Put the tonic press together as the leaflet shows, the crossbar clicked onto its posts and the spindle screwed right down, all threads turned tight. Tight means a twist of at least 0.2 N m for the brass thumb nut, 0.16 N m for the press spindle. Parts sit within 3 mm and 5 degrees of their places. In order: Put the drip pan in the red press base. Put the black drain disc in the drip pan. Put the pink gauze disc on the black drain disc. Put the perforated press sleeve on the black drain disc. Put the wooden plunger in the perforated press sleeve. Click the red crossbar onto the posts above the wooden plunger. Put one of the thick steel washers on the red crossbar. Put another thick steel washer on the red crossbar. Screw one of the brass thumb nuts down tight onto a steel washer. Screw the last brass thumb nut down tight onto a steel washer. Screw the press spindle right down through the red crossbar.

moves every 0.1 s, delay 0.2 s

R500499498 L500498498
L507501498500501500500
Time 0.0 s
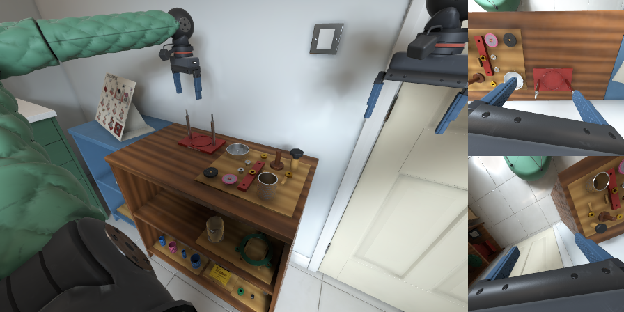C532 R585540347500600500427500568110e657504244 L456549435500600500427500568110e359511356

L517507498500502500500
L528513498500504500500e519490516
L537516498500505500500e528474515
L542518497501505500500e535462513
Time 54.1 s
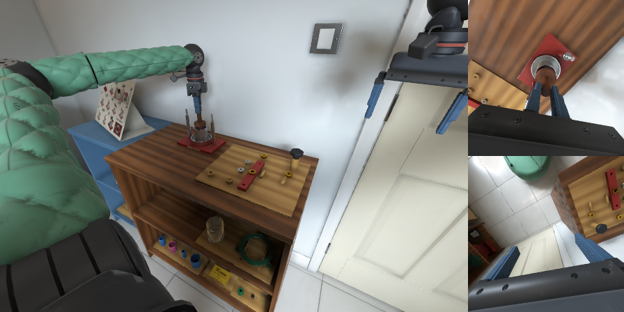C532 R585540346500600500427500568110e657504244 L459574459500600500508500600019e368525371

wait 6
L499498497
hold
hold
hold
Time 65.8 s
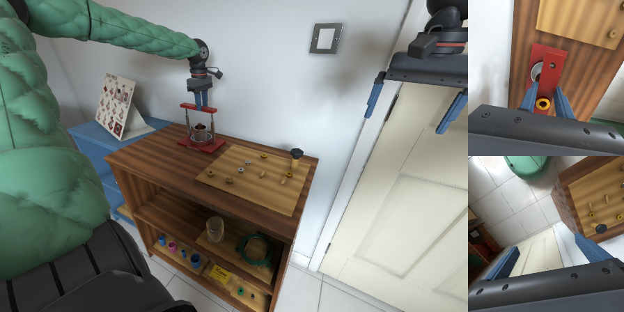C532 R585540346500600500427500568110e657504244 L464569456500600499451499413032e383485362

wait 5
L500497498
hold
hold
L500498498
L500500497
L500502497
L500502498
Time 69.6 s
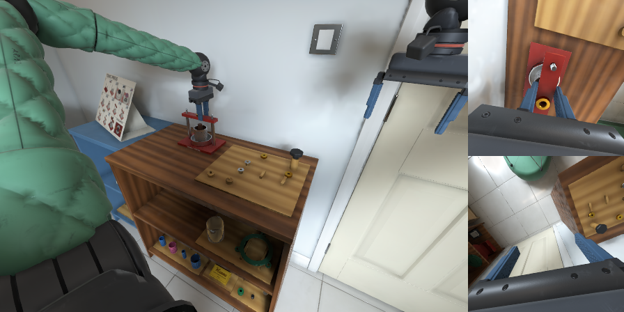C532 R585540347500600500427500568110e657504245 L464580457500600500451500413032e383489366

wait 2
L500496498500500500500
L500494498
L500494497
hold
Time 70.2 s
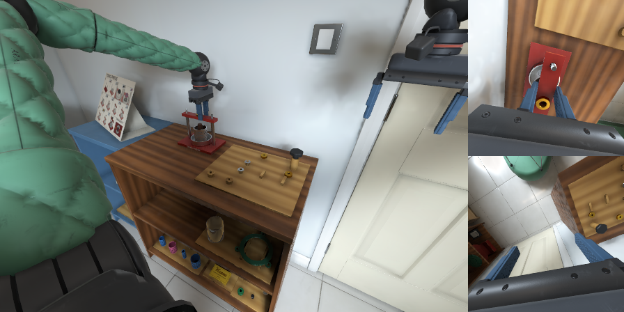C532 R585540347500600499427500568110e657504245 L464580457500600500451500413032e383489365

hold
hold
hold
L500497498
hold
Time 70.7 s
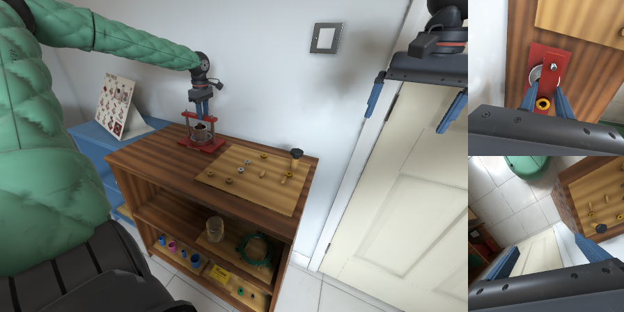C532 R585540346500600500427500568110e657504243 L464580456500600500451500413032e382489364

hold
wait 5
L500498498500500500512
hold
hold
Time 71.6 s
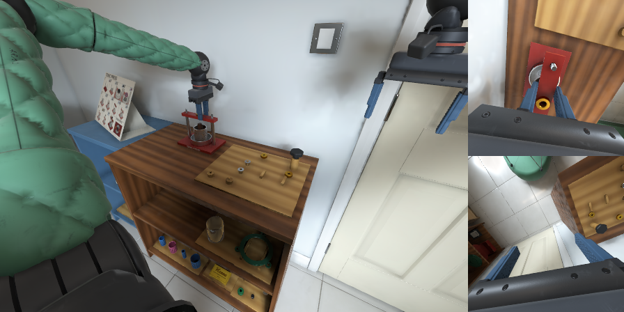C532 R585540346500600500427500568110e657504244 L464580456500600500451500413032e382489364

hold
hold
L500490498
L501476496
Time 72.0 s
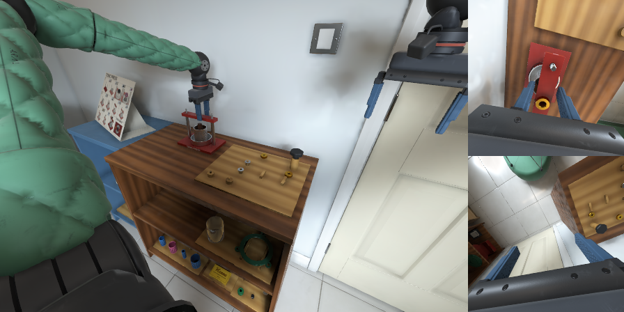C532 R585540346500600500427500568110e657504244 L464580456500600500451500413044e382489365

L509466489
L521464479500500500493
L533474468
L541492460e521482502
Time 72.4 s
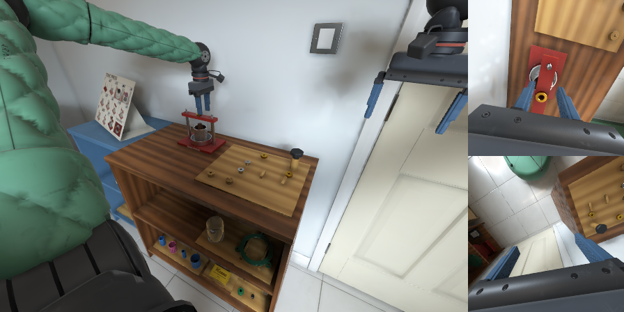C532 R585540346500600500427500568110e657504244 L467570453500600500451500413044e383486362

L545507457e525484506
L546516457e527488509
L544522458e528492512
L542525459
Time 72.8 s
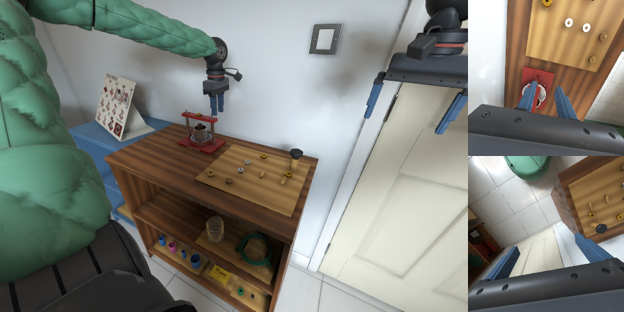C532 R585540347500600500427500568110e657504244 L485569437500600500451500413037e388478360

L540529461
L538535463
L532541469
L524544476
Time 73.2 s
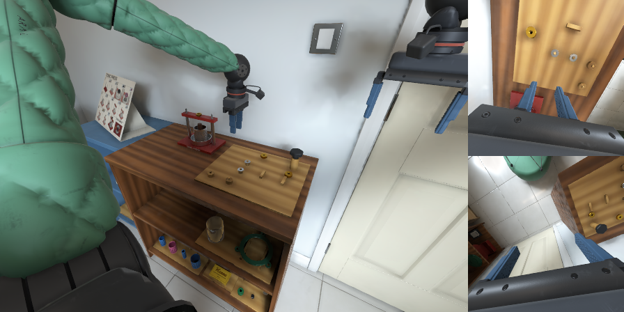C532 R585540347500600500427500568110e657504244 L502581421499600500451500413037e399473364

L515541484
L507531491e524508518
L503520496
L501511498
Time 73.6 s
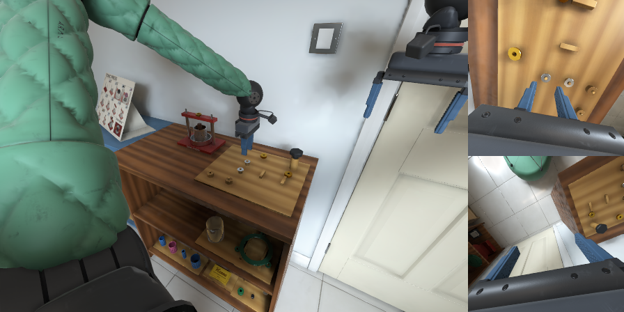C532 R585540347500600500427500568110e656504244 L511599412499600500451500413037e412473371

L500505498
hold
L500499499500500500500
hold
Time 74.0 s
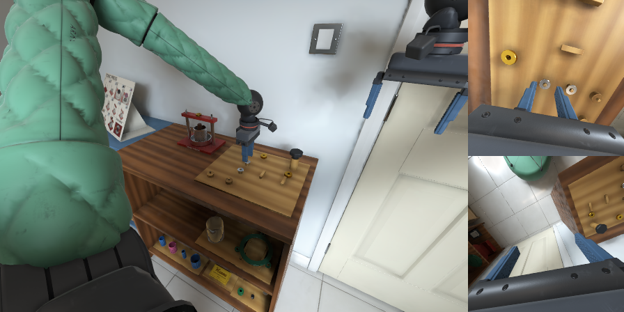C532 R585540347500600500427500568110e657504244 L512604411500600500451500413037e415475373

hold
hold
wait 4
L499505500
L499511501
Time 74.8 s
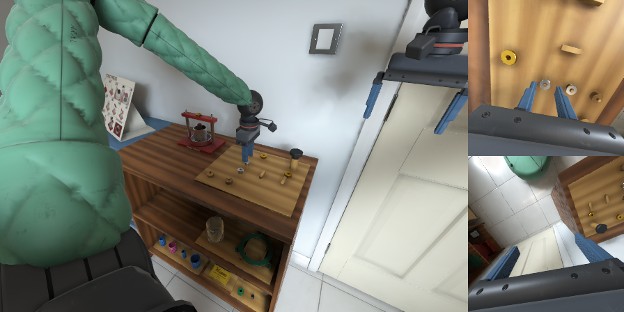C532 R585540347500600500427500568110e657504244 L512604411500600500451500413037e415475373

L500511500
L500506499
L500501499
hold
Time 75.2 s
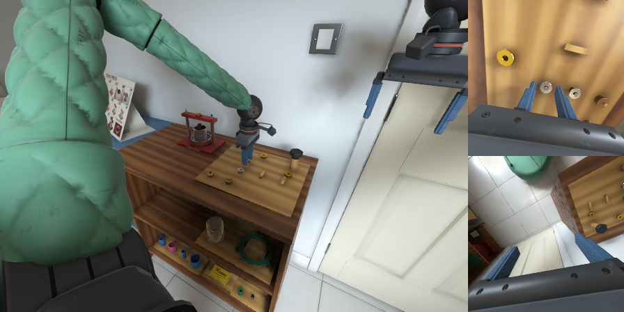C532 R585540347500600500427500568110e657504244 L511608412500600500451500413037e417476375

hold
hold
L500499499500500500483
hold
L500498498
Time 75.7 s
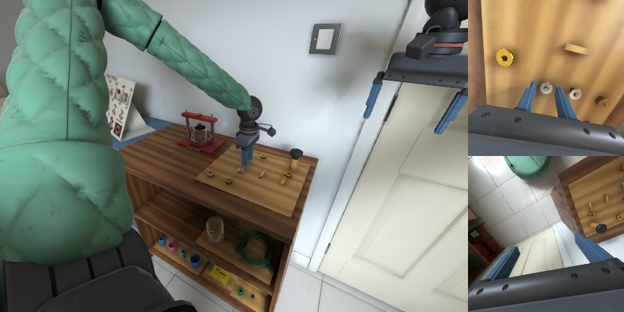C532 R585540347500600500427500568110e657504244 L511609412500600500451500413037e417477375

hold
hold
hold
L499487499
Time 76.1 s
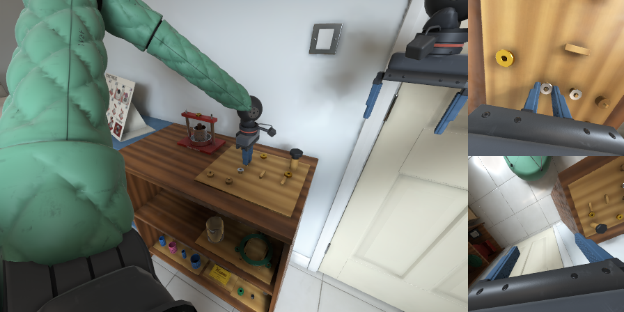C532 R585540347500600500427500568110e657504244 L511609412500600500451500413023e417477375

L498473500
L493458504
L487448509
L479446516
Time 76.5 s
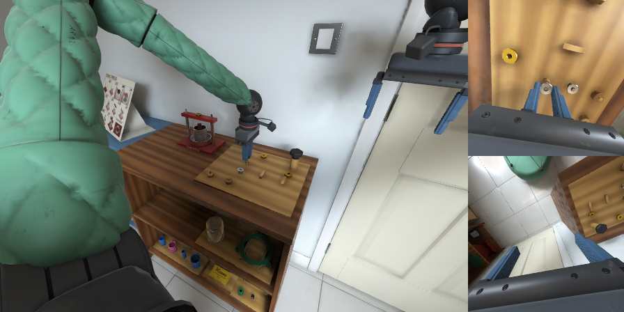C532 R585540347500600500427500568110e656504244 L511602412500600500451500413023e414475373

L472451522e476500486
L465457528e476504488
L460464532e477508492
L456470535e478511495
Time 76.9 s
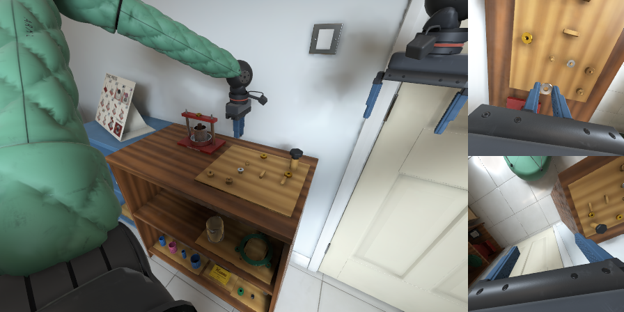C532 R585540347500600500427500568110e657504245 L501580421501600500451500413023e401473365

L454475536e481512497
L454480536e484513500
L454483537e487513502
L452484538e489514503
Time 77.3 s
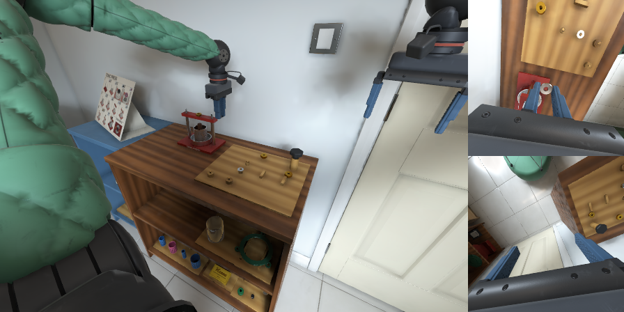C532 R585540347500600500427500568110e657504244 L483569436501600499451500413023e388477360

L451484538e491514504
L452487537501500501500e494514507
L452490538e497514509
L456500534e499516512
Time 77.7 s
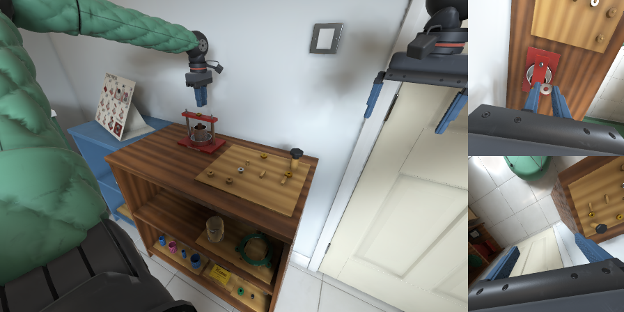C532 R585540347500600500427500568110e657504244 L463562453501600499451500413023e380483358

L461510530e500518514
L475516519e502515514
L489517508e504512512
L496513501e505508510
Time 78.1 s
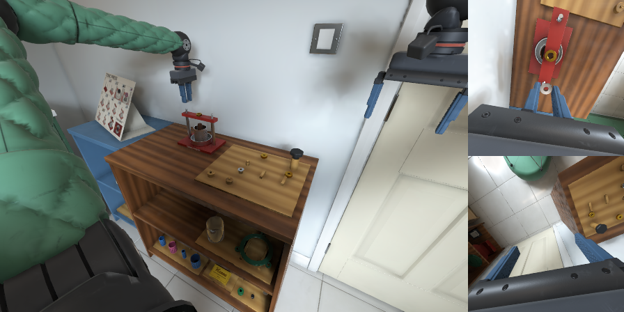C532 R585540347500600500427500568110e657504244 L445564467501600499451500413023e377490360

L499508499
L500502498
hold
hold
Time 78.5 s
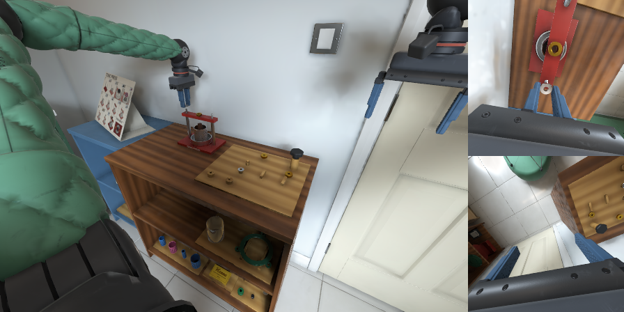C532 R585540346500600500427500568110e657504244 L444570468500600500451500413023e376492362

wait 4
L500499498
L500501498
L500502498
L500503499
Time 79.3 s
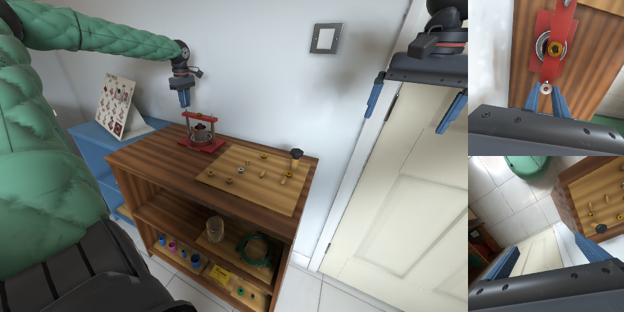C532 R585540346500600500427500568110e657504244 L444570468500600500451500413023e376493362

L500503499
L500503498
L500503498
L500503498
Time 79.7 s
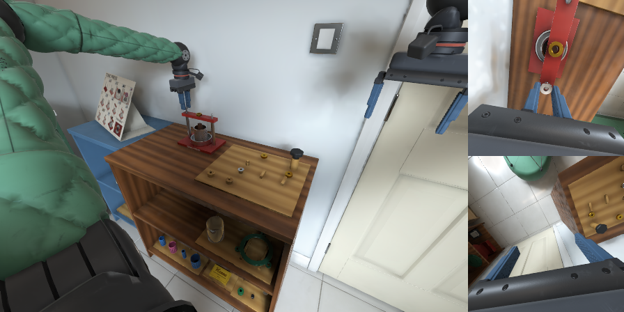C532 R585540347500600500427500568110e657504244 L444573468500600500451500413023e376493362

L500503498
L500503498
L500503498
L500503498
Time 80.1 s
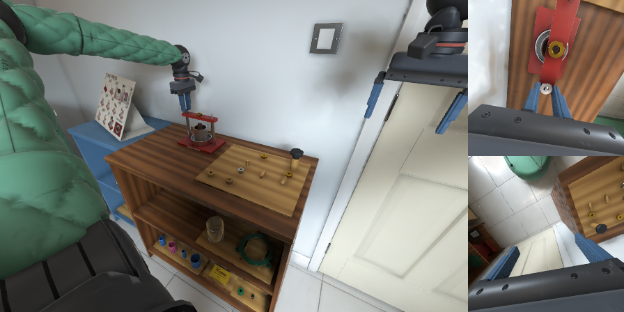C532 R585540346500600500427500568110e657504244 L444575468500600500451500413023e376494363

L499501498
hold
L500498498
hold
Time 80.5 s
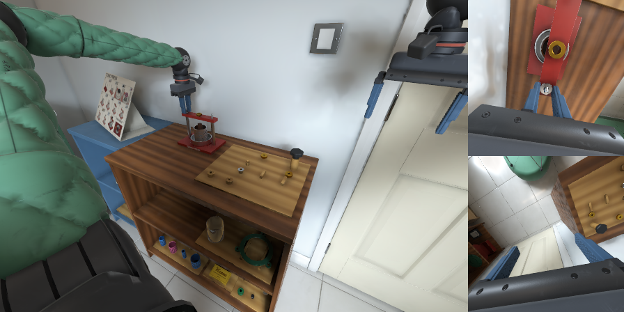C532 R585540346500600500427500568110e657504244 L444577468500600500451500413023e376495363

hold
L500498499500500500511
hold
hold
hold
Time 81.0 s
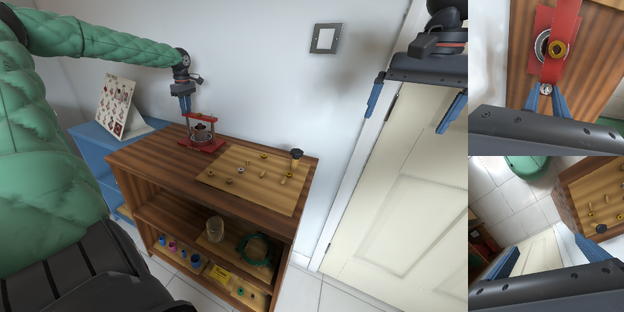C532 R585540346500600500427500568110e657504244 L444577468500600500451500413023e376495363

hold
hold
L500491497
L501479496
L508469489
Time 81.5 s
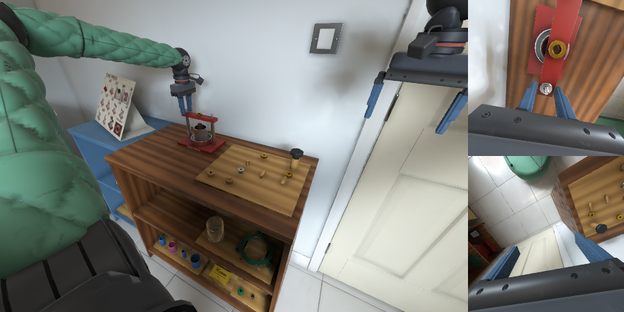C532 R585540346500600500427500568110e657504244 L444577468500600500451500413034e376495363

L519465478e509482495
L529472466500500500503e509480493
L537485457e508483493
L541500453e508488497
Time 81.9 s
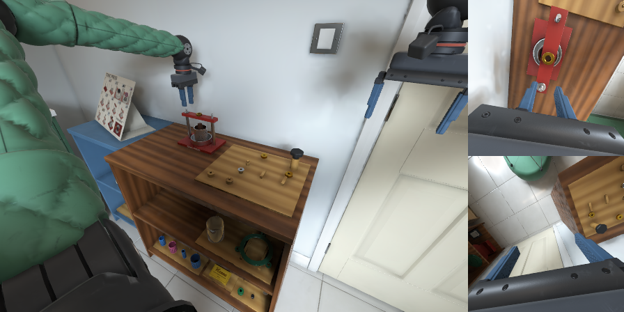C532 R585540346500600500427500568110e658504244 L449565462500600500451500413034e376490360

L541509453e509490500
L540514454e511491503
L541516453e513492505
L541516452e516492507
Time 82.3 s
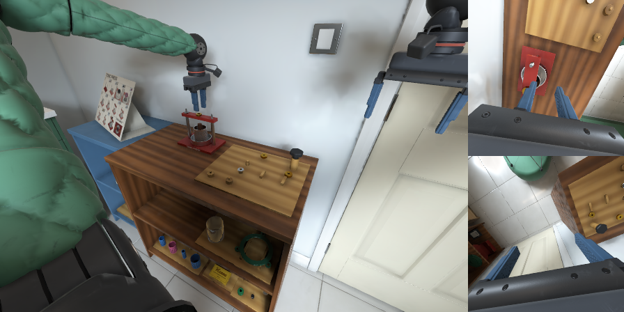C532 R585540347500600500427500568110e657504244 L466566443500600500451500413037e378482355

L540516453e519491509
L540518454
L540522454
L538526456
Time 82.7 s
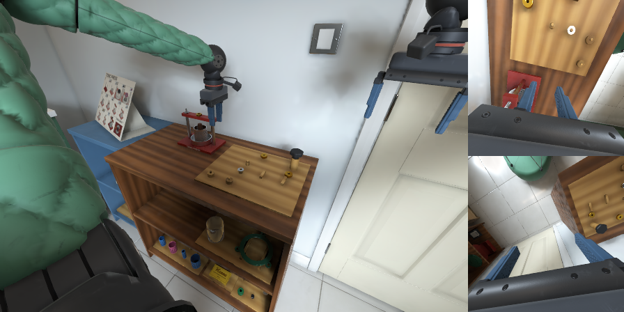C532 R585540347500600500427500568110e657504244 L483574423499600500451500413037e383477355

L536531459
L531537465
L524543471e538500524
L516540481e533504523
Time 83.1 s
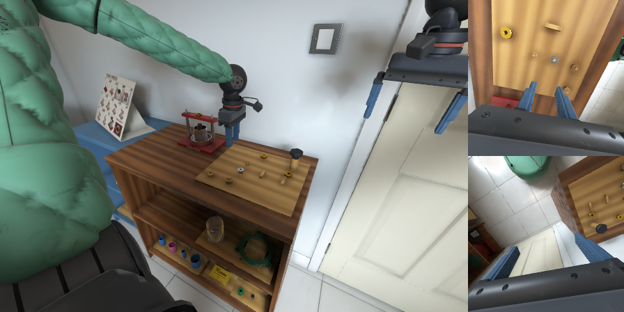C532 R585540347500600500427500568110e657504245 L499586406499600500451500413037e393473360

L509531489
L503520495
L500512498
L499505499
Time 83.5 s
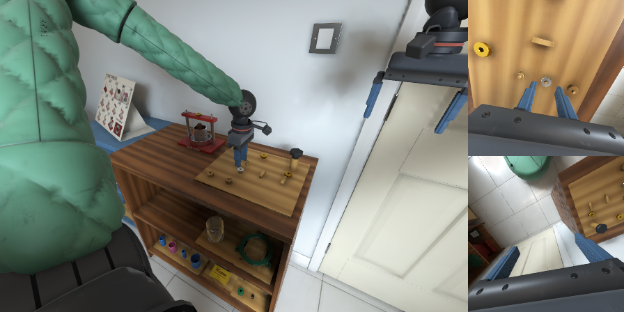C532 R585540347500600500427500568110e656504245 L504602399499600500451500413037e405473367

L500501499
hold
hold
hold
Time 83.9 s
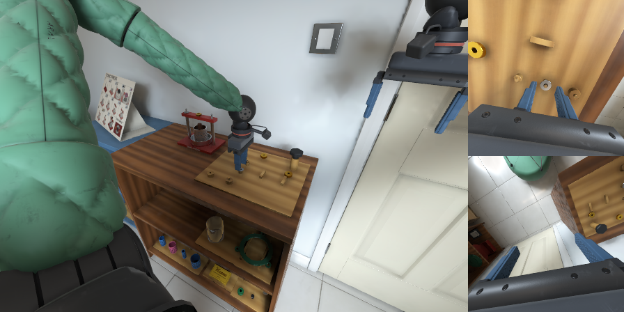C532 R585540347500600500427500568110e657504245 L505605399500600500451500413037e407474369

hold
L499504499
L499509499
L499509499
L500505499
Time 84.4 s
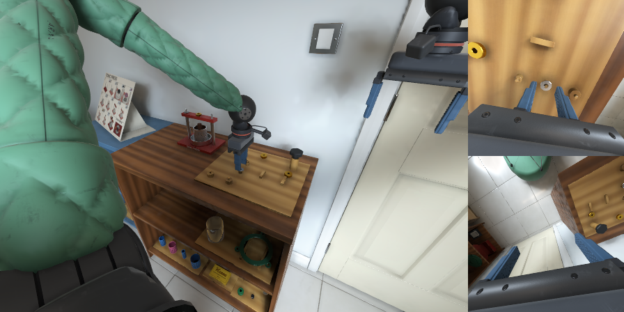C532 R585540347500600500427500568110e657504245 L505605399500600500451500413037e407474369

hold
hold
hold
L500498499501500500482
